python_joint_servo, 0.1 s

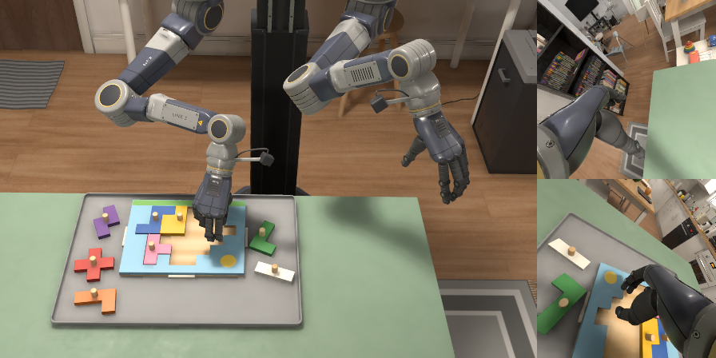R joints 41 59 -90 101 25 -86 74, 492 -147 866, -1 0 -100, 96 -27 -1, 34, tips 15 22 125, 24 71 126, 7 71 126, -10 40 65, -22 39 59. L joints -29 83 49 79 -69 -92 -5, 573 271 1119, 0 0 -100, -82 -57 0, 96, tips 15 12 123, 21 -106 124, 4 -106 125, -13 -107 122, -28 -104 102. Torso joints 556. Base. Camera 1437 -70 1990, -70 2 -71, 1 100 3
right.servo_j([0.711, 1.037, -1.572, 1.770, 0.445, -1.509, 1.293])
right.gripper.move(0.034)
right.move_thumb(0.015, 0.022, 0.125)
right.move_index(0.024, 0.071, 0.126)
right.move_middle(0.007, 0.071, 0.126)
right.move_ring(-0.010, 0.040, 0.065)
right.move_little(-0.022, 0.039, 0.059)
left.servo_j([-0.506, 1.445, 0.860, 1.373, -1.196, -1.602, -0.085])
left.gripper.move(0.096)
left.move_thumb(0.015, 0.012, 0.123)
left.move_index(0.021, -0.106, 0.124)
left.move_middle(0.004, -0.106, 0.125)
left.move_ring(-0.013, -0.107, 0.122)
left.move_little(-0.028, -0.104, 0.102)
torso.move(0.556)
base.move(0.000, 0.000, 0.000)

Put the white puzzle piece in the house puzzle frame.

right.servo_j([0.636, 1.096, -1.561, 1.652, 0.573, -1.258, 1.022])
right.move_thumb(0.016, 0.022, 0.125)
right.move_ring(-0.010, 0.040, 0.066)
